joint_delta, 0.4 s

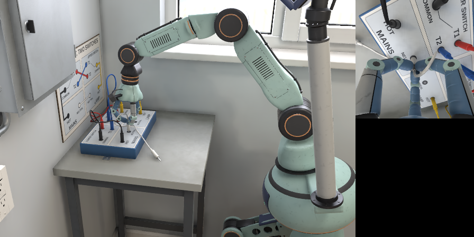R joints 2 20 84 6 59 48, 545 -2 880, 8 7 -99, 61 -80 -1, 6, tips 0 -12 133, 8 5 133, -10 7 134. Torso joints 108. Base. Camera 167 1156 1465, 15 -89 -43, -99 -17 1

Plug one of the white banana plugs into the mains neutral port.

R501502504501494498494t500511492i485492487m516490487
